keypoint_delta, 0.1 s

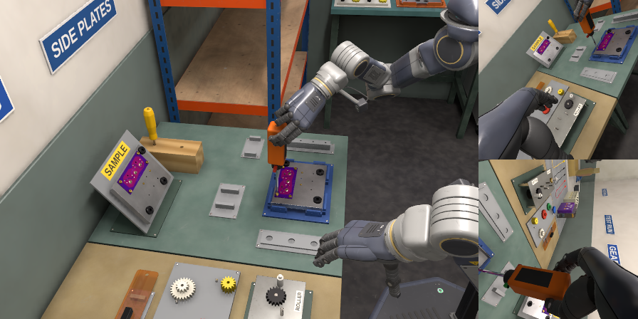R 59 635 874, -70 68 21, -30 -2 -95, 36, tips 16 22 124, 24 72 126, 7 73 126, -11 43 56, -22 42 51. L 165 611 450, 0 100 0, 75 0 -66, 96, tips 15 12 123, 21 -106 124, 4 -106 125, -13 -107 122, -28 -104 102. Base. Camera 864, -3 63 78, 100 6 0

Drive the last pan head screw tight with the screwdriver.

R501502500495500486504500515t502532489i498484496m499484495r500500500l501499500 L500500500 B500500500
